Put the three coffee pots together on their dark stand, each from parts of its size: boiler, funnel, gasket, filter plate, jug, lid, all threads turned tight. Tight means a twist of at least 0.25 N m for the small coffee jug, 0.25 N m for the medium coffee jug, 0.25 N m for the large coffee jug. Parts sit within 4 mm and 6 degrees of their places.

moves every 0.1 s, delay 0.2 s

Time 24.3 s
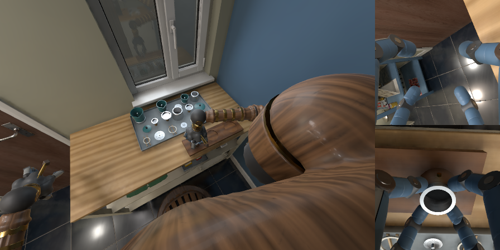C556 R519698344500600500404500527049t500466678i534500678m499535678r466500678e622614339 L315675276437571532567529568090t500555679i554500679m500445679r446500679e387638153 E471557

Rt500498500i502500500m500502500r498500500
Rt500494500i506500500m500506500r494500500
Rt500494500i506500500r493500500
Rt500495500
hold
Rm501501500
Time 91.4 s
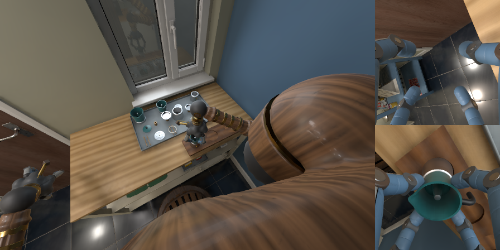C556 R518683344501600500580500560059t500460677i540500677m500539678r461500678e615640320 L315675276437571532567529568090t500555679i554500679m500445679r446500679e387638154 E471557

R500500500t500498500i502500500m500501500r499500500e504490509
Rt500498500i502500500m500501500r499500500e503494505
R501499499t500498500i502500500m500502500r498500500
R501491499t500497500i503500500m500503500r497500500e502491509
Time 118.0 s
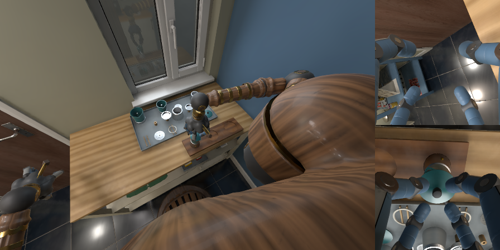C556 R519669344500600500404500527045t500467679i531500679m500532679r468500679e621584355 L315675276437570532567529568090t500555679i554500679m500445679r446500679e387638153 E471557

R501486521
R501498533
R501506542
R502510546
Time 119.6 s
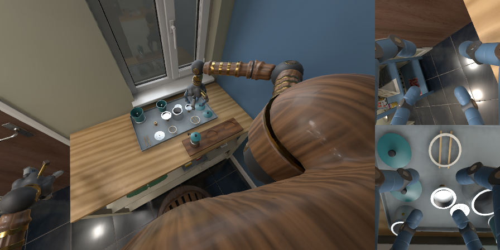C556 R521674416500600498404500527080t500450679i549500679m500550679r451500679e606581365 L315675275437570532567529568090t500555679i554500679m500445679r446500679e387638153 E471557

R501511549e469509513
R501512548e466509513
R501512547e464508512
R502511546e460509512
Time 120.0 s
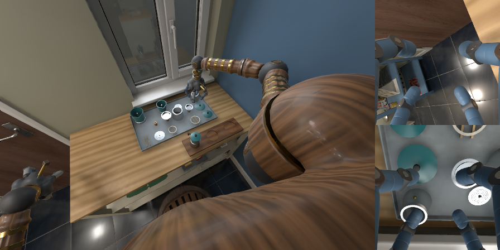C556 R521679436500600499404500527080t500450679i549500679m500550679r451500679e597583369 L315675275437570532567529568090t500555679i554500679m500445679r446500679e387638153 E471557

R502510542e458508511
R501507532
R501504521
R501502510
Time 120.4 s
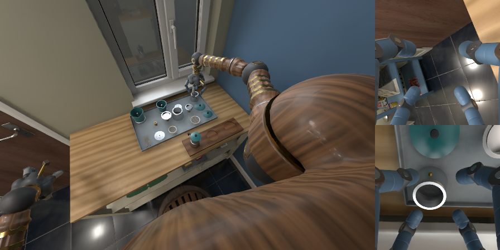C556 R522685458500600498404500527080t500450679i549500679m500550679r451500679e577587375 L315675275437571532567529568090t500555679i554500679m500445679r446500679e387638152 E471557

hold
hold
hold
R500507498
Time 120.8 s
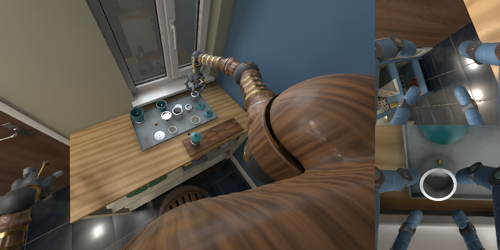C556 R522686462500600499404500527080t500450679i549500679m500550679r451500679e574588375 L315675275437570532567529568090t500555679i554500679m500445679r446500679e388638152 E471557

R500515497
R499517497
R500514498
R500513499
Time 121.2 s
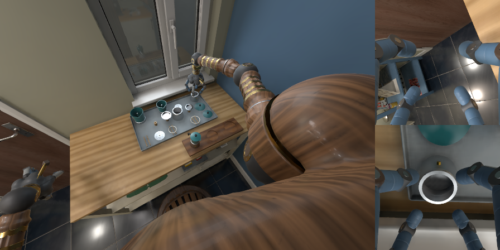C556 R522689462500600500404500527080t500450679i549500679m500550679r451500679e573590375 L315675275437570532567529568090t500555679i554500679m500445679r446500679e388638152 E471557

R501513499
R501508499
hold
hold
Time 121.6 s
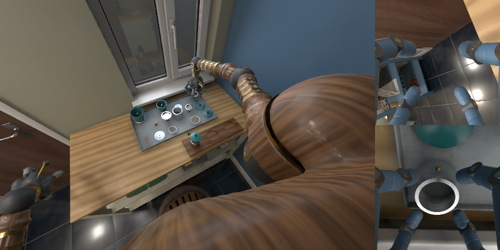C556 R522696461500600500404500527080t500450679i549500679m500550679r451500679e570594374 L315675275437571532567529568090t500555679i554500679m500445679r446500679e388638152 E471557

hold
hold
R501499498
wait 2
R500498498
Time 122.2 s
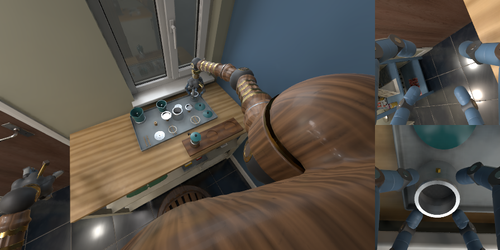C556 R522696461500600500404500527080t500450679i549500679m500550679r451500679e571594374 L315675275437571532567529568090t500555679i554500679m500445679r446500679e388638152 E471557

hold
hold
Rt500506500i495500500m500495500r505500500
hold
Rt500506500i495500500m500495500r505500500
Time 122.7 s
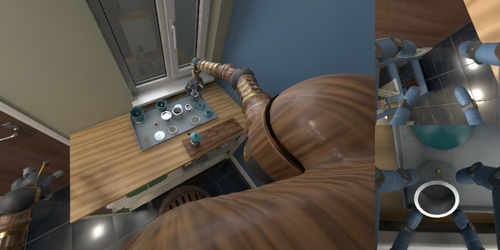C556 R522696461500600500404500527078t500452679i549500679m500549679r451500679e571594374 L315675275437571532567529568090t500555679i554500679m500445679r446500679e388638152 E471557

Rt500506500i495500500m500494500r505500500
Rt500506500i495500500m500495500r505500500
Rt500501500i495500500m500494500r505500500
Ri494500500m500499500r500499500
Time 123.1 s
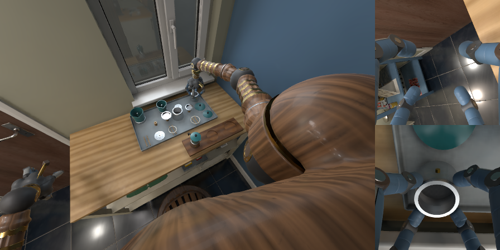C556 R522696461500600500404500527064t500459680i542500679m500543679r457500679e571594374 L315675275437571532567529568090t500555679i554500679m500445679r446500679e388638152 E471557

Rt500505498i496500498m500495498r505500498
Rt500512496i488500495m500487495r513500495
Rt500518493i481500491m501479491r522500491
Rt500518492i478500490m501477490r524500490
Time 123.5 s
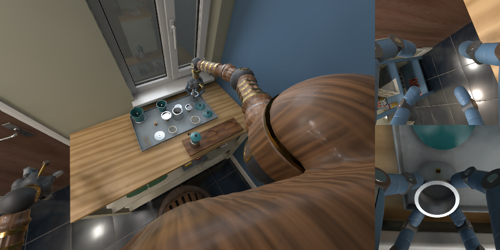C556 R522696461500600500404500527063t500459679i540500679m499542679r457500679e571594374 L315675275437571532567529568090t500555679i554500679m500445679r446500679e388638152 E471557

Rt500517493i479499491
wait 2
R501488499m500477490r522499491e500492502
R501477497e507486502
R504471491e516485501
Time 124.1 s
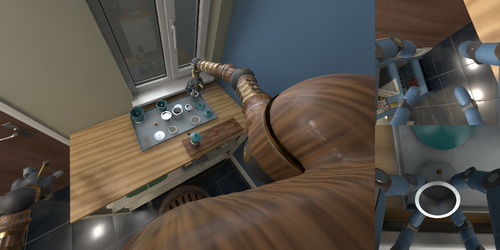C556 R522696461500600500404500527061t500461679i539500678m500541679r459501678e571594374 L315675275437571532567529568090t500555679i554500679m500445679r446500679e388638152 E471557

R506472482e525486498
R510478471e536488493
R512487461e540493489
R515493455e542497485
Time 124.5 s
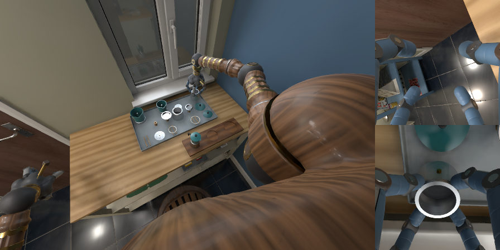C556 R524685456500600501404500527061t500461679i539500678m500541679r459500678e586586373 L315675275437571532567529568090t500555679i554500679m500445679r446500679e388638152 E471557

R516496451e541498483
R515496449e539499481
R515496449e536497481
R516497450e534497480
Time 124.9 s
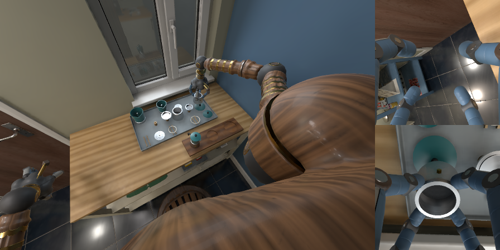C556 R530682436500600501404500527061t500461679i539500678m500541679r459500678e605584364 L315675275437570532567529568090t500555679i554500679m500445679r446500679e387638152 E471557

R516496450e532498479
R515496449e530499478
R515496449e528498478
R515497450e528497477
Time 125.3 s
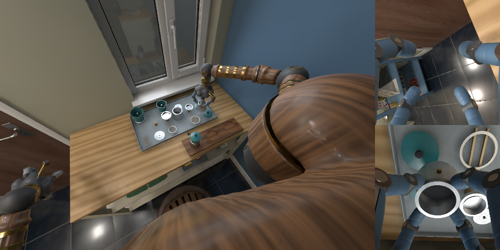C556 R536681417500600501404500527061t500461679i539500678m500541679r459500678e617583357 L315675275437570532567529568090t500555679i554500679m500445679r446500679e387638153 E471557

R515497450e526496477
R516497449e524498476
R515496449e525498474
R515496450e523497474
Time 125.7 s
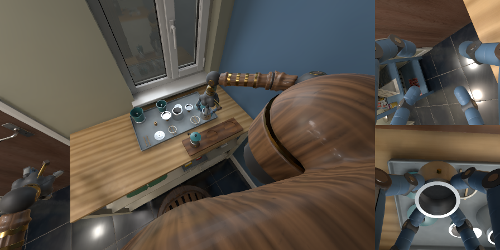C556 R542680395500600501404500527061t500461679i539500678m500541679r459500678e631581346 L315675275437570532567529568090t500555679i554500679m500445679r446500679e387638153 E471557

R515497451e521497474
R513501456e518500476
R511506464e513504480
R508515475e507508487
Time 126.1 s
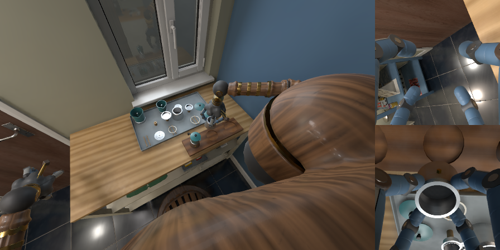C556 R549679373500600501404500527061t500461679i539500678m500541679r459500678e642580334 L315675276437570532567529568090t500555679i554500679m500445679r446500679e387638153 E471557

R504522484e502512493
R502522492e499513497
R502518497i479498492m500477491r523500491e498511499
R501510499e499506500
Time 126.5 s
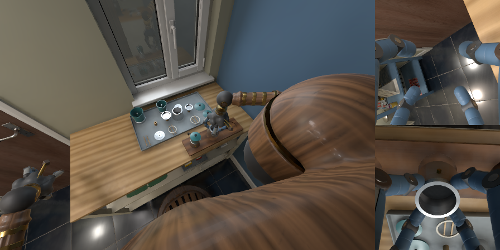C556 R552685362500600500404500527061t500461679i539500678m500541679r459500678e645584327 L315675276437570532567529568090t500555679i554500679m500445679r446500679e387638154 E471557

hold
R500498499
hold
hold
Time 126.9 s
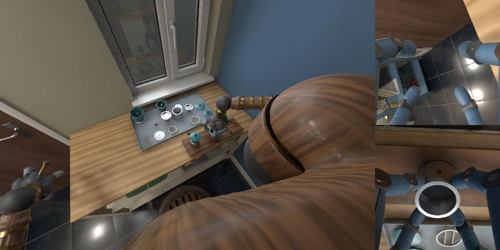C556 R553691361500600500404500527061t500461679i539500678m500541679r459501678e645587326 L315675276437570532567529568090t500555679i554500679m500445679r446500679e387638153 E471557

R499499501496500498500
R499500502493500496500
R499501503492500495500
R498501503493500496500
R498500503496500498500
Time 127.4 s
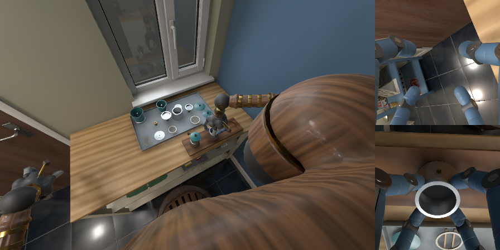C556 R552691362503600495404504527061t500461679i539500678m500541679r459501678e642586331 L315675276437570532567529568090t500555679i554500679m500445679r446500679e387638153 E471557

R498500502
R499501502501500500500
R499501502
R500501500503500502500
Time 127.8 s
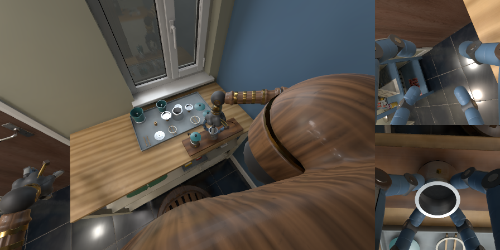C556 R552692363507599488404510526061t500461679i539500678m500541679r459501678e639587336 L315675276437571532567529568090t500555679i554500679m500445679r446500679e387638153 E471557

R501502498505500503500
R502503496506500503500i478498491m498477491r522500491
R502504495506500503500
R502503495506500503500
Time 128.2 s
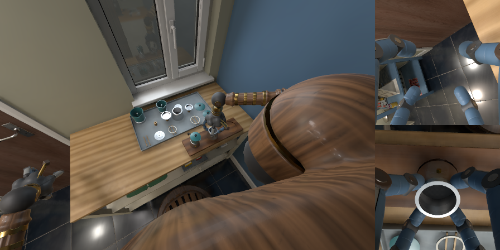C556 R552693363504600493404506527061t500461679i539500679m500541679r459501678e641588332 L315675276437570532567529568090t500555679i554500679m500445679r446500679e387638153 E471557

R502502495505500503500
R502500496
hold
hold
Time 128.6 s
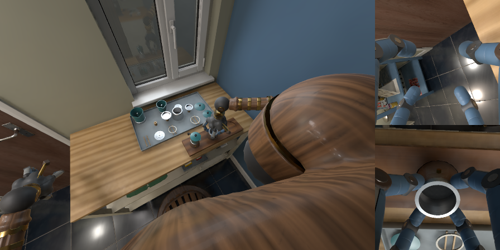C556 R552694362500600500404500527061t500461679i539500678m499541679r459500678e644589327 L315675276437570532567529568090t500555679i554500679m500445679r446500679e387638153 E471557

R500499499
hold
hold
hold
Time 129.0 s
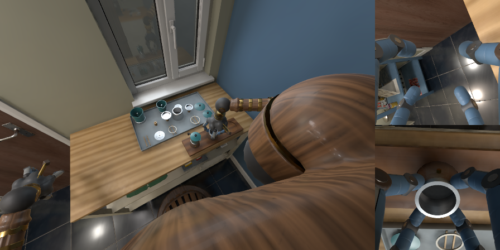C556 R552694362500600500404500527061t500461679i539500678m499541679r459500678e644589327 L315675276437570532567529568090t500555679i554500679m500445679r446500679e387638153 E471557

hold
R500500499
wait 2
Rt500508497i489499496m499488496r512500496
Rt500499500i499500500m500499500r501500500
Ri501500500m500501500r499500500
Rt500499500i501500500m500502500r499500500
Rt500499500i502500500m500502500r498500500
Rt500498500i502500500m500502500r498500500
Rt500491500i509500500m500507500r492500500
Rt500492500i508500500r494500500
Rt500495500i506500500r496500500
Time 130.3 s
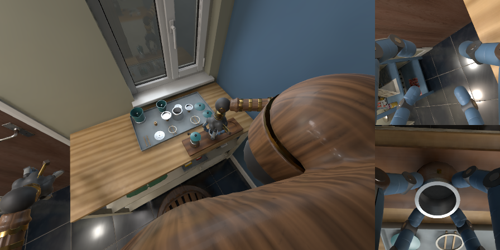C556 R552695361500600500404500527067t500458679i542500679m499544679r456500679e644590327 L315675276437570532567529568090t500555679i554500679m500445679r446500679e387638153 E471557

Rm501502500
hold
hold
R500489499t500502499i498500499m500497499r502500499
R499477501t500506498i492500498m500491498r508500498
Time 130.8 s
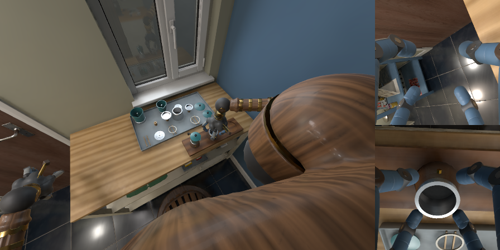C556 R552695361500600500404500527080t500450679i550500679m500550679r450500679e644590327 L315675276437570532567529568090t500555679i554500679m500445679r446500679e387638153 E471557

R495473507t500502499i498500499m500497499r502500499
R490477513t500505499i493500498m500493498r507500498
R483486523t500499501i502500501m500502501r498500501e485493525
R476494532t500501500i497500500m500497500r503500500
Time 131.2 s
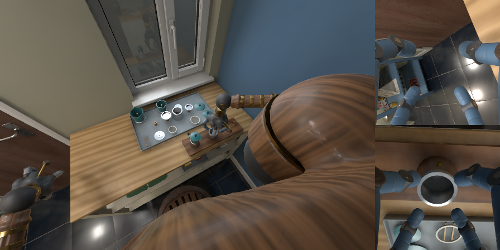C556 R551687363500600500404500527071t500454678i545500678m500545678r455500678e644585328 L315675276437570532567529568090t500555679i554500679m500445679r446500679e387638153 E471557

R472499538t500498501i503500502m500504502r497500502
R471502541i502500501
R470503541m500503501
R470502541m500501500e466504531
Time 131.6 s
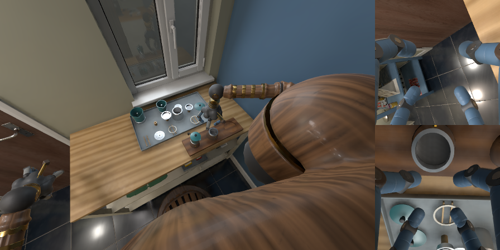C556 R542683376500600500404500527070t500455678i544500678m500544678r456500678e635585341 L315675276437571532567529568090t500555679i554500679m500445679r446500679e387638153 E471557

R470502541e464503530
R470502542e464504527
R470502542e462506525
R471502541e462504523
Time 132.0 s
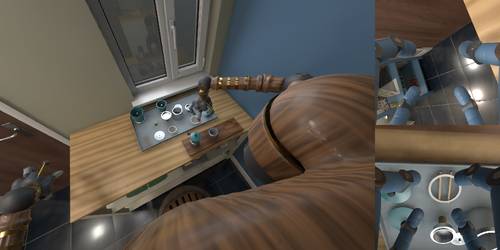C556 R527685398500600499404500527073t500454679i546500679m500546679r454500679e616588357 L315675276437570532567529568090t500555679i554500679m500445679r446500679e387638153 E471557

R472502540e462503521
R474502537e462503519
R480501528e470502514
R487501518
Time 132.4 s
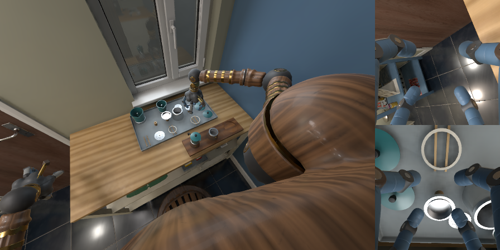C556 R514686416500600499404500527073t500454679i546500679m500546679r454500679e599589367 L315675275437571532567529568090t500555679i554500679m500445679r446500679e387638153 E471557

R494499508
R500499501
hold
hold
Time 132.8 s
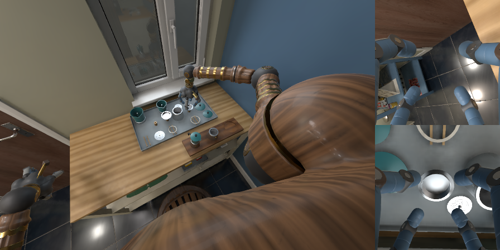C556 R508686423500600499404500527073t500454679i546500679m500546679r454500679e594589369 L315675275437571532567529568090t500555679i554500679m500445679r446500679e388638152 E471557

R502508500
R503516500
R502519500
R501517500
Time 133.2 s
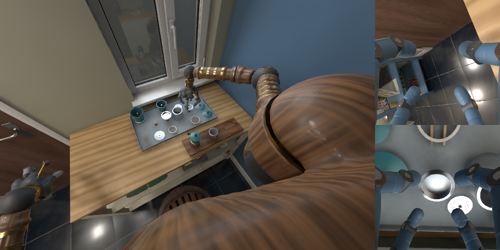C556 R509688423500600500404500527073t500454679i546500679m500546679r454500679e594590369 L315675275437570532567529568090t500555679i554500679m500445679r446500679e387638153 E471557

R501517499e493509500
R501515499e494506500
R501509499
hold
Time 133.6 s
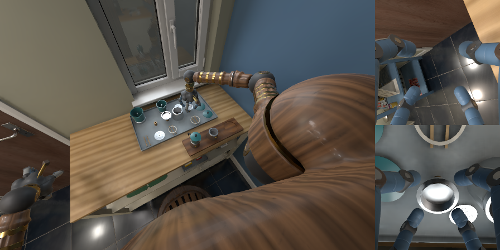C556 R509696423500600500404500527073t500454679i546500679m500546679r454500679e592595368 L315675275437571532567529568090t500555679i554500679m500445679r446500679e387638153 E471557

hold
hold
hold
hold
hold
